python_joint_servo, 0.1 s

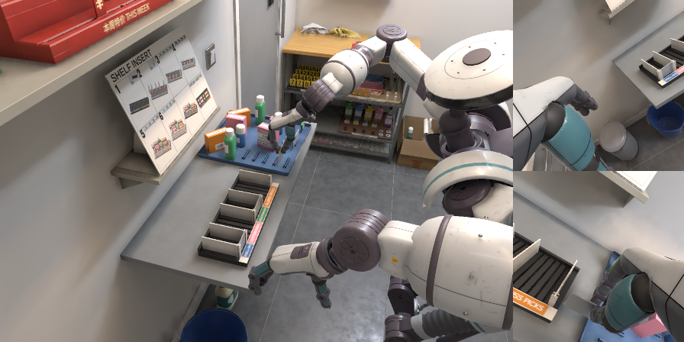R joints 140 58 -110 129 59 -68 79, 656 -173 145, 0 3 -100, 100 2 0, 0, tips 21 49 153, 30 66 155, 6 68 154. L joints 78 129 -45 135 102 -43 21, 439 505 262, 0 0 -100, -100 0 0, 119, tips 22 14 152, 30 -130 154, 6 -130 154. Torso joints 391. Base. Camera 342 1014 972, 26 -75 -61, -95 -33 0
right.servo_j([2.443, 1.009, -1.924, 2.256, 1.037, -1.188, 1.379])
right.gripper.move(0.000)
right.move_thumb(0.021, 0.049, 0.153)
right.move_index(0.030, 0.066, 0.155)
right.move_middle(0.006, 0.068, 0.154)
left.servo_j([1.355, 2.248, -0.792, 2.358, 1.772, -0.747, 0.359])
left.gripper.move(0.119)
left.move_thumb(0.022, 0.014, 0.152)
left.move_index(0.030, -0.130, 0.154)
left.move_middle(0.006, -0.130, 0.154)
torso.move(0.391)
base.move(0.000, 0.000, 0.000)

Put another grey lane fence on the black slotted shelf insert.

right.servo_j([2.419, 0.884, -1.898, 2.226, 1.034, -1.209, 1.472])
right.move_thumb(0.024, 0.071, 0.144)
right.move_index(0.029, 0.050, 0.148)
right.move_middle(0.007, 0.062, 0.151)
left.servo_j([1.356, 2.248, -0.795, 2.358, 1.771, -0.744, 0.358])
